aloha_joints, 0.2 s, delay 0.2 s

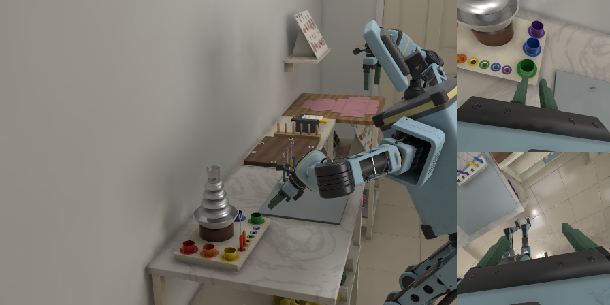R joints 160 58 -91 107 -56 115 -123, 387 -302 1196, 0 0 -100, 0 -100 0, 110. L joints 132 80 -122 137 34 -69 88, 472 378 894, 65 19 -73, 28 -96 0, 23. Torso joints 392. Base. Camera -383 1779 1676, 56 -76 -34, -81 -58 -4
[2.297, 1.388, -2.123, 2.387, 0.585, -1.202, 1.540, 0.21, 2.797, 1.004, -1.591, 1.867, -0.973, 2.004, -2.146, 1.00, 0.392, 0.000, 0.000, 0.000]

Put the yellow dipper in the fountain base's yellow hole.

[2.232, 0.994, -2.049, 2.342, 0.644, -1.388, 1.820, 0.21, 2.789, 1.008, -1.594, 1.874, -0.977, 1.997, -2.146, 1.00, 0.395, 0.000, 0.000, 0.000]
